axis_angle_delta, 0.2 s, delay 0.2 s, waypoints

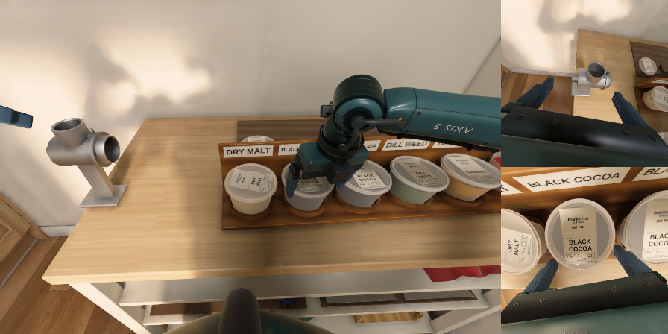R 428 -153 912, 19 3 -98, 19 -98 1, 105. L 418 381 1091, 70 -10 -71, -14 -99 0, 110. Base. Head -2 41. Camera 113 -3 1248, 75 -3 -66, -4 -100 0

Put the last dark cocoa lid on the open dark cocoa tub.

right position: 0.0 0.0 0.0; rotation: -0.19 -0.98 -0.08 0.2; gripper: 11.0
left position: 0.0 -0.1 -0.1
base: 0.0 0.1 0.0
